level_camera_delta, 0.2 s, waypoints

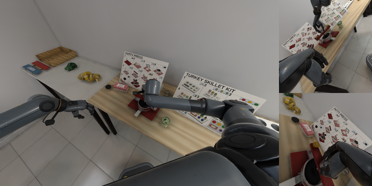R 38 512 432, -1 100 1, -6 -1 100, 28, tips 16 24 124, 25 68 125, 6 68 124, -14 43 56. L -323 512 283, 1 100 1, -82 2 -58, 34, tips 17 -22 124, 26 -72 125, 6 -72 124, -13 -40 66. Base. Camera 645, 0 74 67, 100 0 0

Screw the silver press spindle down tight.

R502502498500388499505t501498500i500504500m500503500r500498510 L501500500500501500500t500501500i501500500m500500500r500500499 B500500500
